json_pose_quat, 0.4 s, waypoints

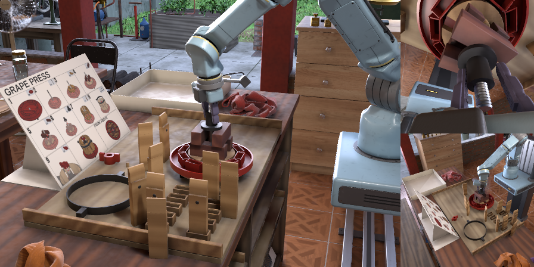R 499 133 174, -10 -9 -99, 69 -73 0, 39. Base. Camera 167 1302 621, 28 -88 -37, -95 -30 0
{"arm": {"position": [0.499, 0.133, 0.174], "rotation": [0.026, 0.927, 0.369, -0.064], "gripper": 0.039}, "base": [0.000, 0.000, 0.000]}

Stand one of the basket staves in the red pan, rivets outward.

{"arm": {"position": [0.499, 0.134, 0.224], "rotation": [0.026, 0.927, 0.368, -0.063]}}
